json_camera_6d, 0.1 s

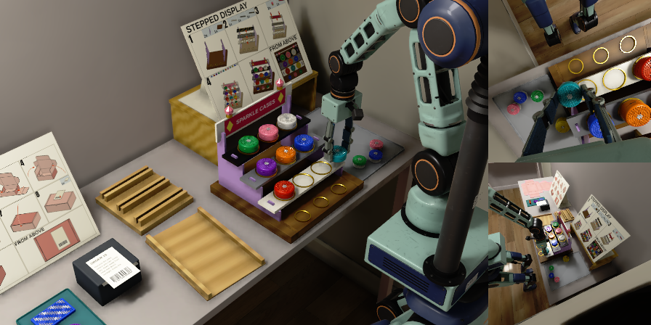R 261 -35 1826, 1 79 61, -79 38 -48, 54. Base. Camera 1206, -1 -79 -61
{"arm": {"position": [0.261, -0.035, 1.826], "rotation": [0.616, 0.472, -0.630, -0.787, 0.382, -0.484], "gripper": 0.054}, "base": [0.000, 0.000, 0.000]}

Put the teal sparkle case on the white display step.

{"arm": {"position": [0.232, -0.023, 1.807], "rotation": [0.728, 0.407, -0.552, -0.685, 0.448, -0.574], "gripper": 0.050}, "base": [0.000, 0.000, 0.000]}
